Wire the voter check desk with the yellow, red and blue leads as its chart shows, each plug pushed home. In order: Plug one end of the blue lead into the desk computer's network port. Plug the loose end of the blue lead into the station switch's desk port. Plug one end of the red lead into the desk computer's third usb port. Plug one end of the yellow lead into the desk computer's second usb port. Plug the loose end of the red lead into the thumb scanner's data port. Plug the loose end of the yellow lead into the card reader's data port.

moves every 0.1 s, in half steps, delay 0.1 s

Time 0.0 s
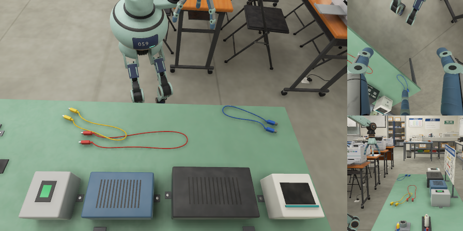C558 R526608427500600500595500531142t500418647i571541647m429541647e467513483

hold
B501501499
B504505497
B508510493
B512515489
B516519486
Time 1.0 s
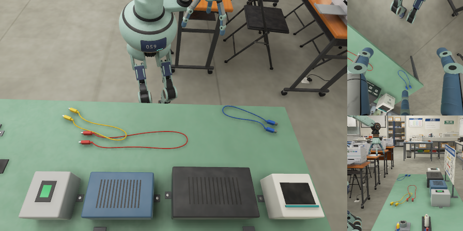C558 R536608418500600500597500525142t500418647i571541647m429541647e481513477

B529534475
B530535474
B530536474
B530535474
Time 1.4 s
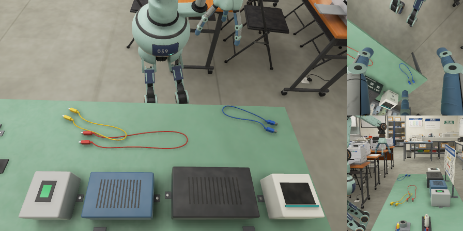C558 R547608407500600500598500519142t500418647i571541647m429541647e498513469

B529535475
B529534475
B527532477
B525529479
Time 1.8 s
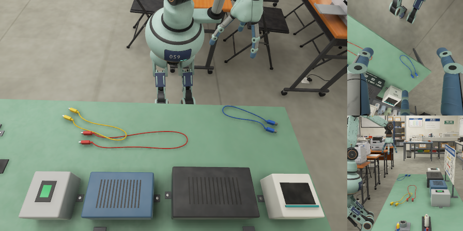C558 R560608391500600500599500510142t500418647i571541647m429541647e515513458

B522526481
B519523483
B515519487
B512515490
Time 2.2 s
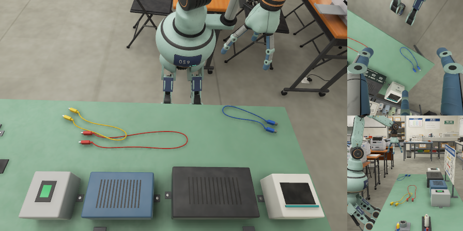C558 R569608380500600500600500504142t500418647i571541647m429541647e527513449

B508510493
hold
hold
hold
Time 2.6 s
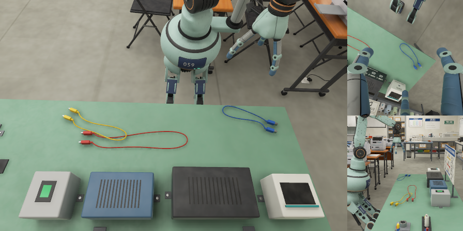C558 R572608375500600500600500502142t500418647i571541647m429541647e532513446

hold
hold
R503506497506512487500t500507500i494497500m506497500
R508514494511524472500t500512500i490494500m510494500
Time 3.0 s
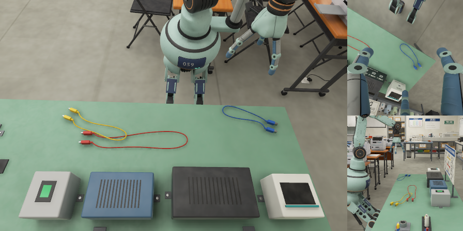C558 R571608376500600500600500502142t500418647i571541647m429541647e532513446

R519530487516532461500t500511500i490494500m510494500
R531544480520540454500t500509499i491495499m509495499
R541554475524544451500t500506500i491495500m509495500
R546560474524546451500t500505500i490495500m510495500
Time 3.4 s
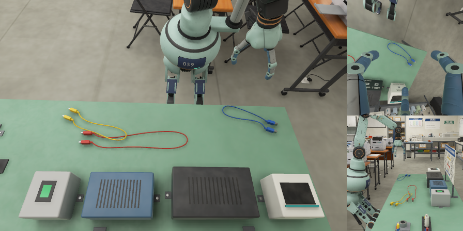C558 R576614374528596509594475477120t500431647i559534647m441534647e534514441

R550568474523550453500t500505500i490494500m510494500
R552572472520552456500t500507500i490494500m510494500
R557578471521554460500t500508500i490494500m510494500
R559584470519556466500t500508500i490494500m510494500
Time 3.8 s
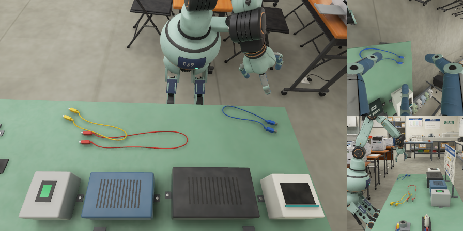C558 R588628368562578508566454441097t500439647i547527647m453527647e536519425

R561588471516554476500t500508500i496498500m504498500
R560592475515552484500t500508500i496498500m504498500
R555598479515550492500t500509500
R548600481513546498500t500502500i494496499m506496499
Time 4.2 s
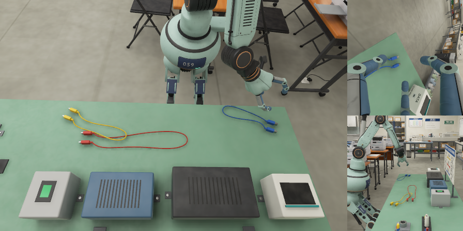C558 R602646361575565490528455415079t500449647i539523647m461523647e542530407

R533582489510534503500t500512498i481489495m519489495
R518562495509522505500t500505499i495497499m505497499
R508534500505512504500t500502500i505503501m495503501
R504512501
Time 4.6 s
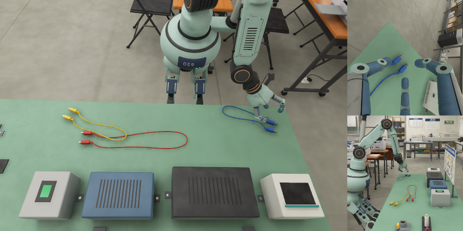C558 R609665357570568477505463407052t500460646i527515644m473515644e551541397

hold
R500500500
hold
hold
hold
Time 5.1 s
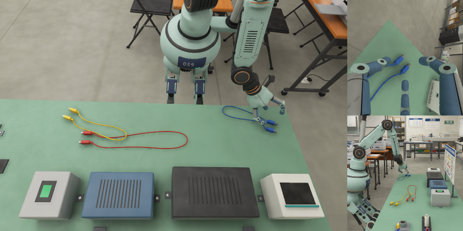C558 R610666357569568476503464407069t500457646i537521647m463521647e552541396

R505508485t500512500i490494500m510494500
R510516468
R512518462500502500500t500512500i490494500m510494500
R511518464t500512500i489494500m511494500
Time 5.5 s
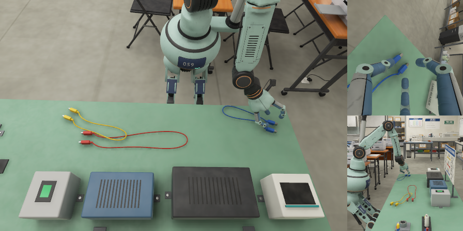C558 R611669353569568476503464407050t500467647i529517647m471517647e553544394

R507522471t500503499i496498499m504498499
R502528480t500514495i482490492m518490492
R502530488t500502499i497498499m503498499
R503528497t500511497i487492495m513492495
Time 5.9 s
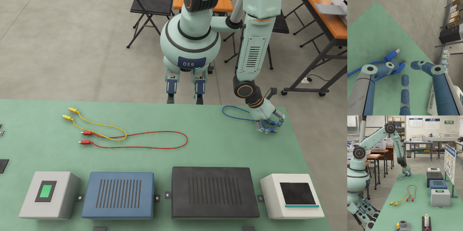C558 R612674347569568476503464407022t500479644i516509643m484509643e554549390

R502524501t500498503i503502504m497502504
R500518500t500500502i501501503m499501503
R500510500t500499503i502502504m493504504
Rt500505499i495497498m505497498
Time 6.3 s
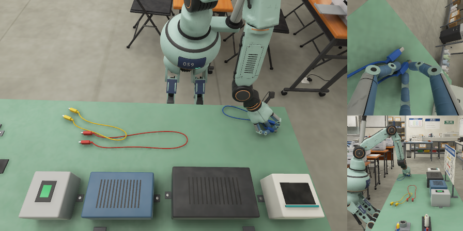C558 R613679347569568475502464407021t500481646i516509646m485509646e555554387

Rt500516492i479488487m522487487
Rt500524486i470483477m531481477
Rt500516491i483490488m520487486
Rt500509496i495497498m511490493
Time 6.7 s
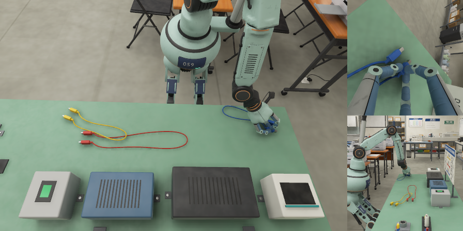C558 R613679347569568475502464407005t500486644i505503640m490508644e555554387

Rt500508496i498498500m509490494
Rt500507497i500499501m508491495
Rt500505498i502501502m505492496
R500504500t500504498i504502503m503492497
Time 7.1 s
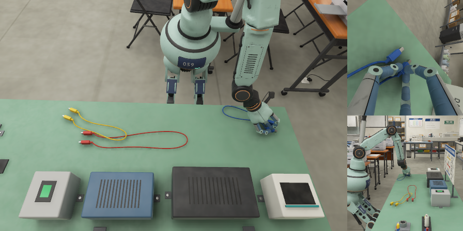C558 R613679347569568475502464407006t500485645i505503641m490508645e555554387

Rt500503499i505503503m501493498
Rt500500499i507503504m498495500
Ri503501501m498497500
R502502501t500501500
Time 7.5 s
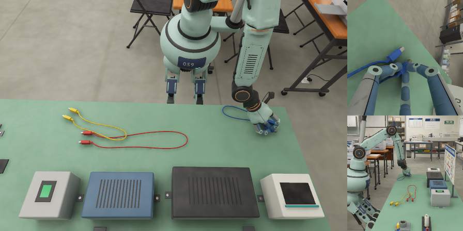C558 R613679347569568475502464407012t500484645i511506645m488507645e555554387

R502504501i499500499
Rt500502500m501497499
Ri499500500m502496499
hold
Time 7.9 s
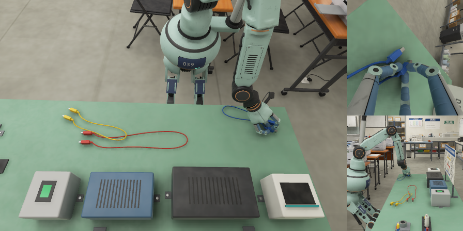C558 R613679347569568475502464407012t500485645i510506644m487507645e556554387

hold
R500504500
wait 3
R494476498504506495500
R484450497510512486500
R460434494518518476500m502497499
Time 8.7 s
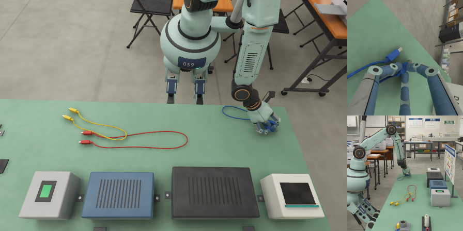C558 R612676347570566475499466406012t500484646i510506644m487507646e555553387

R433430492525524466500
R414442488528526463500t500503499m503497499
R404458487529528461500
R397470487529528461500
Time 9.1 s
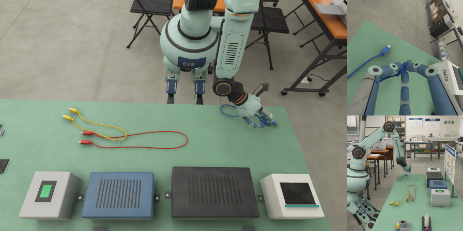C558 R597662345580553472475487404012t500484646i510506644m487507646e543546390

R393480486529528461500m503497498
R394486484528528463500
R392490484528528463500
R394494484526526464500
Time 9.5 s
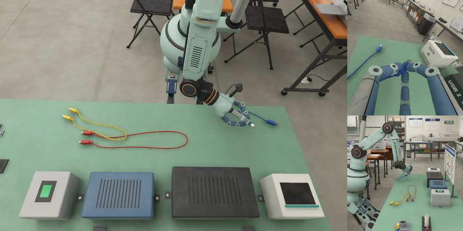C558 R574657341586536464456518412012t500484646i510506644m488507646e526549386

R394496484526526464500
R395498482526528464500
R395502480526528464500
R396506478528528465500
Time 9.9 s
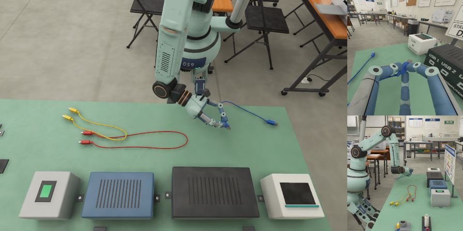C558 R550656337585522453448548429012t500484646i510506644m488507646e510557384

R398508477528528463500
R400514471526528462500
R402522464526528462500
R416534453528530463500
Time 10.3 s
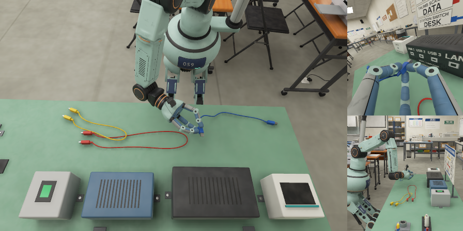C558 R528658330579510439454575452012t500484646i510506644m488507646e495566384

R429544445528528465500
R457544449520522475500
R481538459513514485500
R495524475506508494500
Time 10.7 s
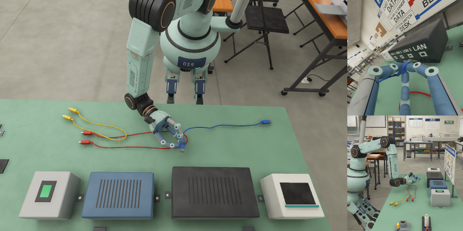C558 R514666319569505428467591474012t500484646i510506644m488507646e489579382

R501510490
R503502497500502500500
hold
R500500500
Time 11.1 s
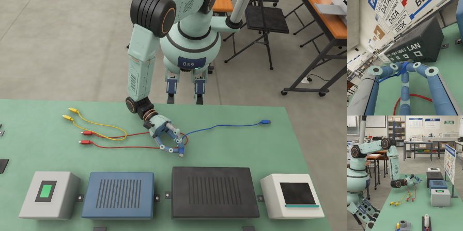C558 R514668317567505426468592477012t500484646i510506644m488507646e489582381

hold
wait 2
R501508482502490499500
R502514465504482499500
R503516463504482499500
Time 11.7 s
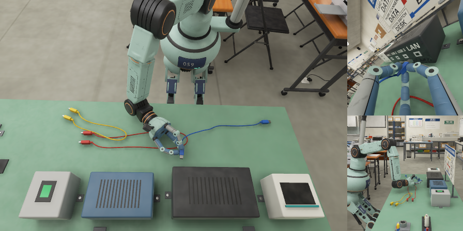C558 R515669314571505430469592476012t500484646i510506644m488507646e489583381

R503512470502484499500
R501508482502490499500
R499504489500496500500
hold
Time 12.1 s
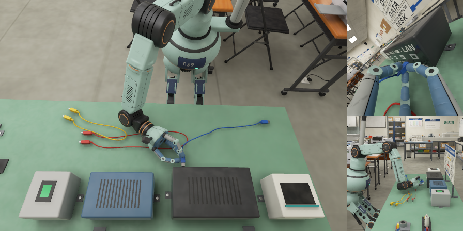C558 R515672309578506437473593475012t500484646i510506644m488507646e489590379

hold
hold
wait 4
R498498493498502499500
R496496486499504498500
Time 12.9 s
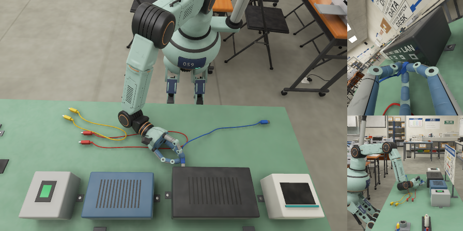C558 R515672309578506437472593475012t500484646i510506644m488507646e489590379

R500500487
R505504489
R507504492
R506502495500502500500
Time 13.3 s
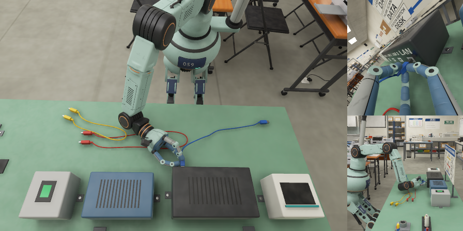C558 R515672306577505436473593475012t500484646i510506644m488507646e490592378

R503500497499514502500
R501498498501528504500
R502496501502546507500
R503498505504556507500
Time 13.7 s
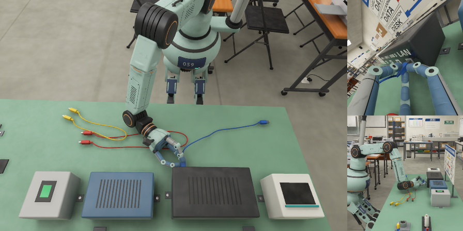C558 R516672305570506428469592478012t500484646i510506644m488507646e492588378

R503500505504548507500
R501500502503532505500
R500500500501516502500
hold
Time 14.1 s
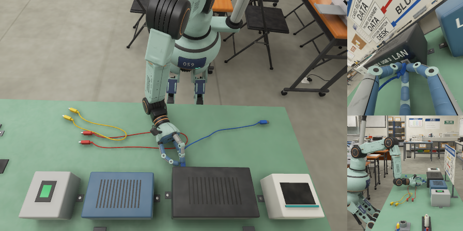C558 R515672305541510410459591492012t500484646i510506644m488507646e500580377

R500500500
hold
hold
R500502500504500499500t500505498i496498498m505494497
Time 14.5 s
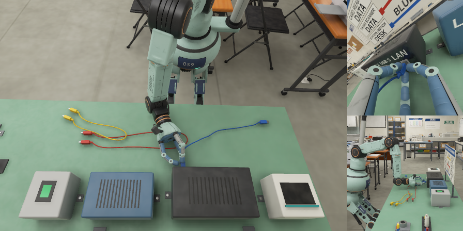C558 R515672305539511409459591493012t500484646i510506644m488507646e501580377

R502504499506500500500t500513493i486492491m516488489
R504502495t500523487i476486481m527482479
R503502490502500501500t501526484i476486479m530480473
R502502480i480488483
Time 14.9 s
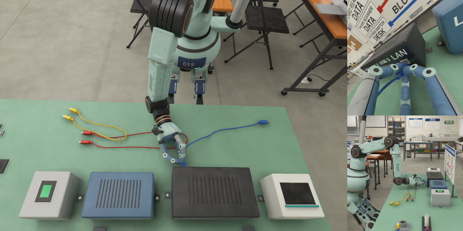C558 R515672305539513409459591496003t500486645i502502640m490507645e501579377

R504502468i481488483m529479473
R505502470
R507500477i481488483m529480474
R505500483
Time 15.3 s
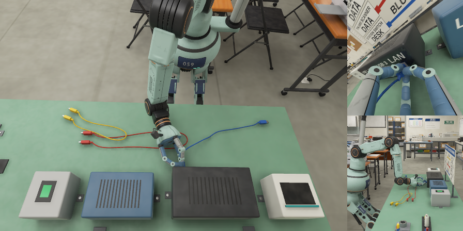C558 R515672302539514409459591496002t500487644i501502639m490508645e502580376

hold
hold
R510504495m523479478
Rt500491504i513507509m494496504
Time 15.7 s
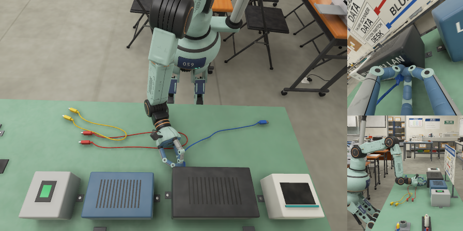C558 R515672300539513409459591496000t500491642i499500638m497510642e502579376

Rm495495504
R507504496m496494503
R502502501m498493502
R496500507m498493502
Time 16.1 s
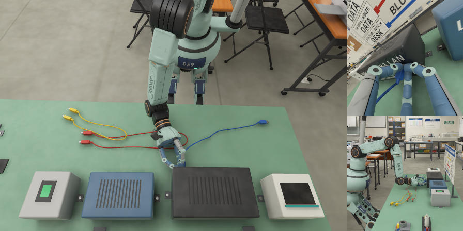C558 R515672300539514409459591496005t500485645i507501644m497509645e502580376

R492500520t500500501i500503501m498494499
R489498534t500503499i497501499m502495497
R490494545t500503499i497500499m499497499
R493492550t500498500i504503500m492503500
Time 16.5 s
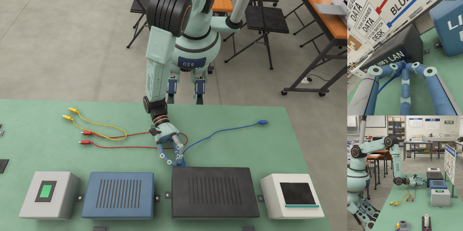C558 R513672306539514409459591496005t500484646i509504645m496504645e500579377

R493486536t500492501i510507501m485507501
R492482519i510507501m486508501
R496490507
hold
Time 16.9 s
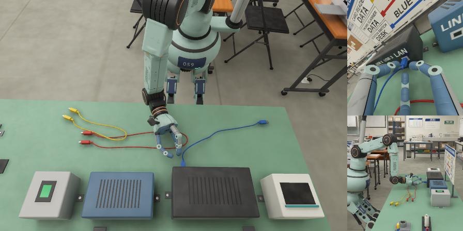C558 R511669313539514409459591496026t500478646i518510646m483510646e498575380

hold
hold
hold
R499474516494490506500
R503450537485478516500
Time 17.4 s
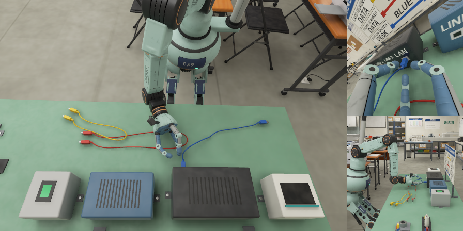C558 R511669313539514409459591496030t500477646i519512646m480512646e497575380

R526442552473464527500
R553446558464454535500
R574460558461448538500
R588472554459446538500t500494500i506503500m495503500
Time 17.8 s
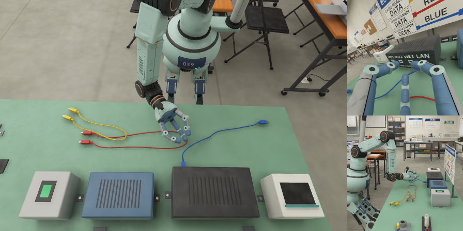C558 R520656325561506421445575464030t500477646i520512646m480512646e494568384

R598484549459446538500t500482500i516509500m484509500
R605490547461446538500t500481500i517509500m484509500
R607494546461446538500
R609498546461448538500
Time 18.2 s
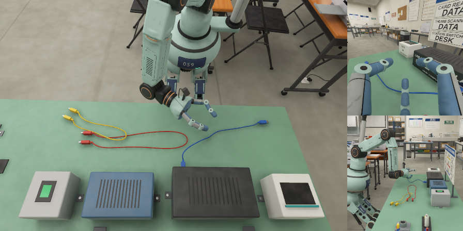C558 R542653337585508449450543424063t500460647i534519647m466520647e499564384

R612502545461448538500
R616504544460446540500
R613508541462446541500
R611510540460446540500
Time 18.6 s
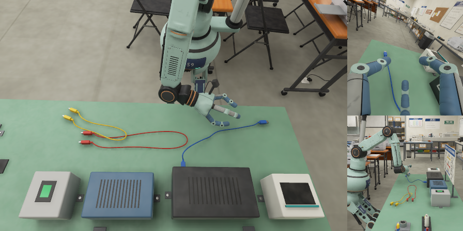C558 R566654347595524479477505403070t500457646i537521646m463521647e513557383

R608514537461448538500
R604518536463450539500
R594526533463450539500
R585534530463450539500
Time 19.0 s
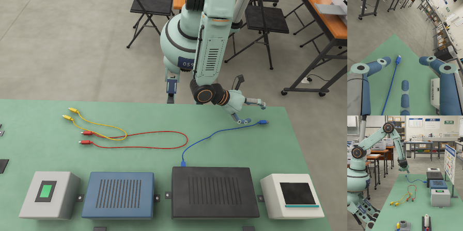C558 R589659356587549504518475405070t500457646i537521646m463521647e531549387

R561540521469460532500
R532538510478472523500
R513526506488484513500
R504510501
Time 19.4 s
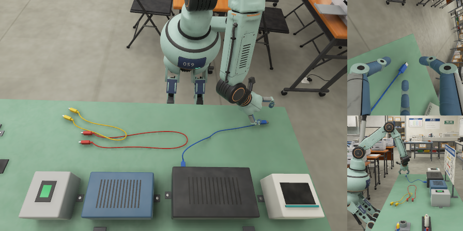C558 R600668361573567514549464421070t500457646i537521646m463521647e544547389

R500502500
hold
hold
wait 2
R522510484499502510500t500512500i490494500m510494500
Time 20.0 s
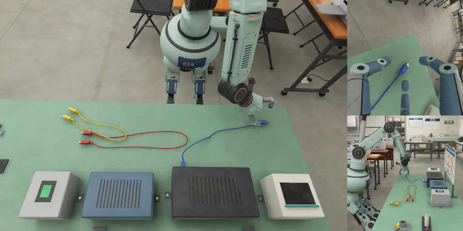C558 R600668361572568514550463422070t500457646i537521646m463521647e545547389

R539518470496504520500
R535522475497504518500t500512500i490494500m510494500
R519524485498504512500t500512500i490494500m510494500
R509526492t500502499i497499499m503498499
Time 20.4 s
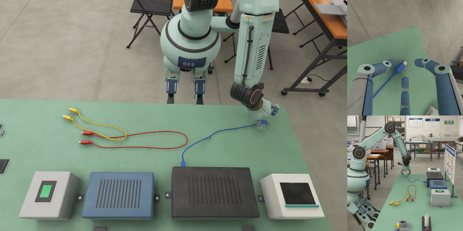C558 R607673356564576511552468421046t500470647i527515647m473515647e550549389

R503526497t500504499i495497499m505497499
R502524501t500505500i496498500m504498500
R502518501t500509501i492496501m506497501
R500510500t500503501i497499501m503498501
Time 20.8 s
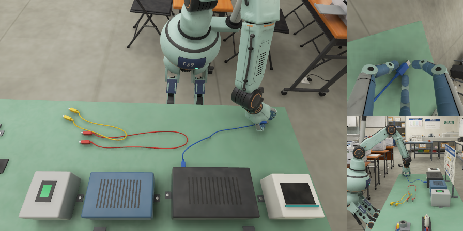C558 R607678355563577511552468421032t500477646i521512646m479512646e552553387

Rt500504500i496498500m504497500
Rt500502499i497498498m503498498
Rt500504499i495497498m505497498
Ri496497498
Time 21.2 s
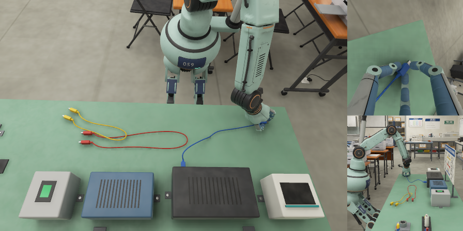C558 R607679355563577510552468421021t500482646i516510646m484509646e552553386

R500502500
hold
R500502500m502498499
Ri499500500
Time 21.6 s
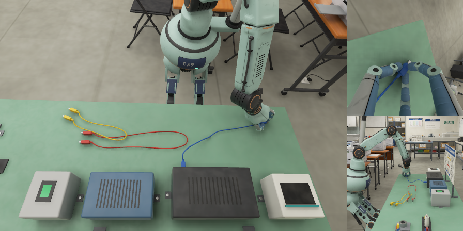C558 R607679355563577510552468421016t500484646i513507645m485509646e552554386

hold
hold
Rt500501500
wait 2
R492474498498508499500
R480448496498518499500
R452436494499528498500
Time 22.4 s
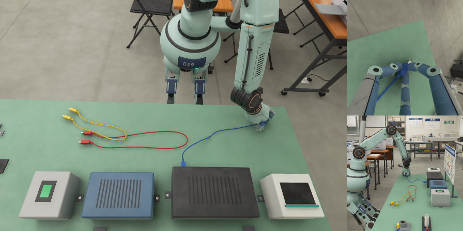C558 R607679355563577510552468420016t500484646i513507645m486509646e551552387

R426436490499534496500
R408444486499536496500
R398458485499536496500
R392470484499536498500
